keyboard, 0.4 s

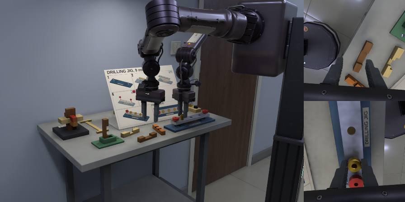R 157 407 1282, 0 100 0, 62 0 -78, 24. L 0 362 1084, 1 100 0, -89 1 46, 42. Base. Camera 1322, 1 26 97, 100 -2 0

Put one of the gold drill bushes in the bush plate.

R> f13 x24
